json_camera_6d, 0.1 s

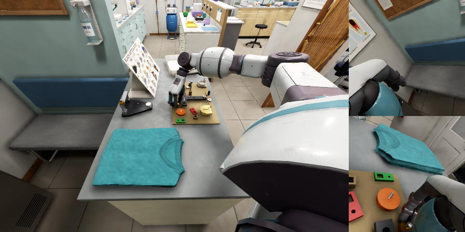R 16 -81 837, 0 69 72, -62 56 -54, 18, tips 22 36 153, 34 73 155, 9 74 154. L -562 -76 217, 0 70 72, 73 49 -48, 119, tips 22 14 152, 30 -130 154, 6 -130 154. Base. Head -47 45. Camera 568, 0 -70 -71
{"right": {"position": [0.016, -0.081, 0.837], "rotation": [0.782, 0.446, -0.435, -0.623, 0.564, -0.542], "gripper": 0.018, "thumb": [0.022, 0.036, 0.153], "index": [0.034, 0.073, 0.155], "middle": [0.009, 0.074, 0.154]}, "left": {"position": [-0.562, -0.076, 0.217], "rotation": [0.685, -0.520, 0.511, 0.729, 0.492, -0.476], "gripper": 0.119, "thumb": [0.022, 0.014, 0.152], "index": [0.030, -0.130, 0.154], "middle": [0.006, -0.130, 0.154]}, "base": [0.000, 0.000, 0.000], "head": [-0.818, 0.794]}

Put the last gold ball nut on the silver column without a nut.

{"right": {"position": [0.015, -0.089, 0.831], "rotation": [0.783, 0.446, -0.435, -0.623, 0.564, -0.542], "gripper": 0.003, "thumb": [0.022, 0.043, 0.152], "index": [0.033, 0.068, 0.153], "middle": [0.009, 0.070, 0.153]}, "left": {"position": [-0.562, -0.076, 0.217], "rotation": [0.684, -0.520, 0.511, 0.729, 0.491, -0.476], "gripper": 0.119, "thumb": [0.022, 0.014, 0.152], "index": [0.030, -0.130, 0.154], "middle": [0.006, -0.130, 0.154]}, "base": [0.000, 0.000, 0.000], "head": [-0.817, 0.793]}
